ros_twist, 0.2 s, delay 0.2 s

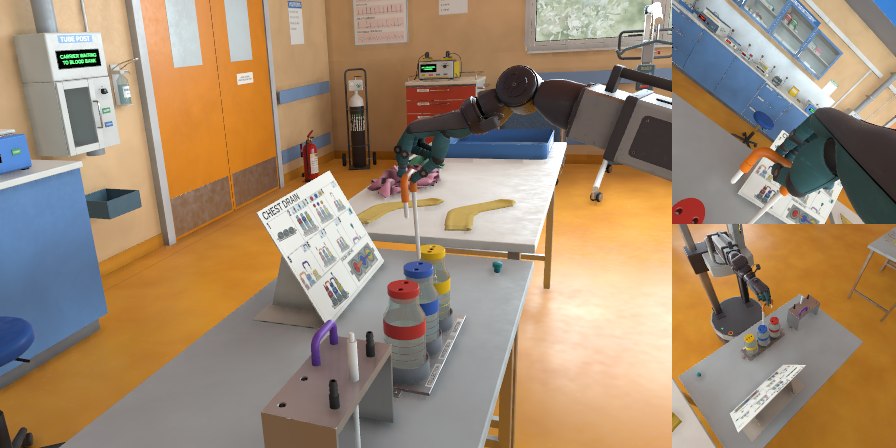R 723 20 1138, 39 10 -92, 89 20 40, 9, tips 15 40 121, 21 64 123, 3 65 125, -9 32 78, -18 32 70. Base. Camera 228 927 1374, 57 -77 -30, -82 -58 -6

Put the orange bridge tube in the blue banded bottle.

twist: {linear: {x: 0.001, y: -0.001, z: -0.034}, angular: {x: 0.04, y: -0.08, z: -0.18}}
gripper: {position: 0.000}
thumb: {thumb_x: 0.000, thumb_y: 0.000, thumb_z: 0.000}
index: {index_x: 0.000, index_y: 0.000, index_z: 0.000}
middle: {middle_x: 0.000, middle_y: 0.000, middle_z: 0.000}
ring: {ring_x: 0.000, ring_y: 0.000, ring_z: 0.000}
little: {little_x: 0.000, little_y: 0.000, little_z: 0.000}
cmd_vel: {linear: {x: 0.000, y: 0.000}, angular: {z: 0.00}}
